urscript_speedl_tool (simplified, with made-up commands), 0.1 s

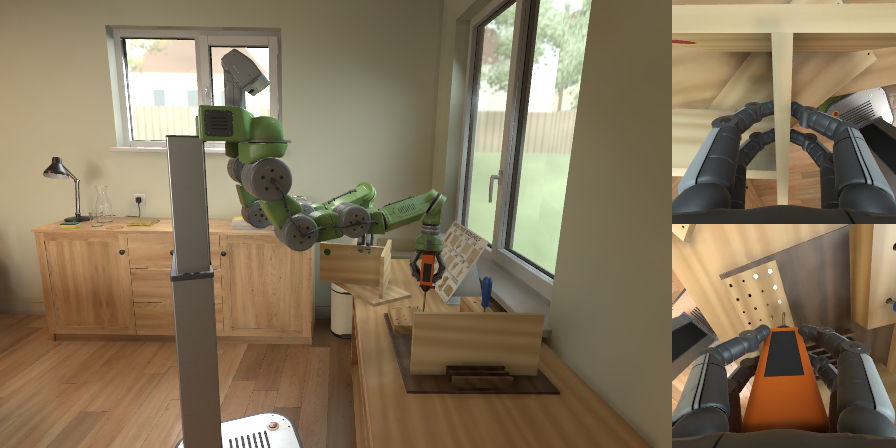R 314 439 1249, -3 100 -5, 96 1 -26, 29, tips 20 -22 144, 18 23 145, -18 26 146, -18 -25 146. L 136 455 1638, 3 100 2, -26 3 -97, 7, tips 18 10 144, 18 -13 146, -18 -12 145, -18 11 144. Base. Camera 1362, 0 20 98, 100 -1 0

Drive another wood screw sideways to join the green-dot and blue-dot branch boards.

right: speedl(in_tool([-0.008, 0.001, 0.013, 0.00, 0.00, 0.00]), a=5)
right: rq_move(226)
right: set_thumb([0.000, 0.000, 0.000])
right: set_index([0.000, 0.000, 0.000])
right: set_middle([0.000, 0.000, 0.000])
right: set_ring([0.000, 0.000, 0.000])
left: speedl(in_tool([-0.005, -0.022, -0.156, 0.13, 0.06, -0.04]), a=5)
left: rq_move(255)
left: set_thumb([0.000, 0.000, 0.000])
left: set_index([0.000, 0.000, 0.000])
left: set_middle([0.000, 0.000, 0.000])
left: set_ring([0.000, 0.000, 0.000])
set_base([0.000, 0.000, 0.00])
